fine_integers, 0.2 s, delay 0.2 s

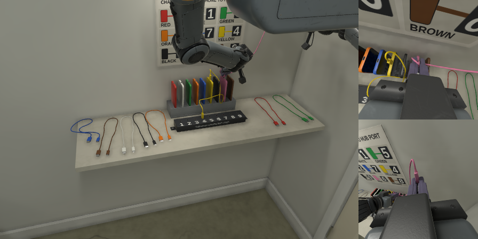R 507 -330 1197, 91 33 -25, 34 -94 0, 7. L 561 -110 973, 72 -1 -69, 0 -100 1, 7. Base. Camera -553 434 1514, 80 -23 -56, -27 -96 1
50658,-33037,119698,-22964,-4063,-17702,702,56067,-10986,97257,28783,12,12325,693,0,0,0

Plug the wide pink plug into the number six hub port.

50615,-33034,119690,-22965,-4061,-17700,0,55921,-10721,96537,28847,-18,12279,0,-5,0,0
